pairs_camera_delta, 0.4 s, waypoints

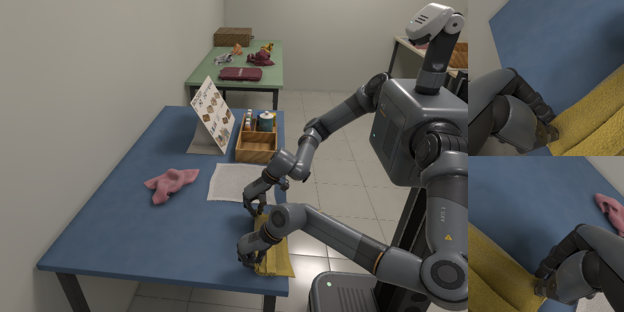R 81 199 1115, 13 85 51, -99 10 9, 1, tips 16 37 125, 24 56 126, 6 54 125, -13 41 57. L 59 315 931, 12 85 51, 98 -1 -21, 0, tips 17 -35 124, 24 -52 125, 6 -52 125, -13 -41 58. Base. Camera 789, -1 -85 -52

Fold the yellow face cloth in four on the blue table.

R: position x=+0 y=-26 z=-16 grip=-1 thumb thumb_x=+4 thumb_y=+32 thumb_z=-14 index index_x=-1 index_y=-17 index_z=-7 middle middle_x=+0 middle_y=-15 middle_z=-8 ring ring_x=+0 ring_y=+1 ring_z=-1 | L: position x=-5 y=-26 z=-16 rotation rx=-0.1 ry=+0.0 rz=+0.0 grip=-1 thumb thumb_x=+3 thumb_y=-30 thumb_z=-13 index index_x=-1 index_y=+16 index_z=-7 middle middle_x=+0 middle_y=+13 middle_z=-7 ring ring_x=+0 ring_y=-1 ring_z=-1 | base forward=+0 left=+0 turn_left=+0.0
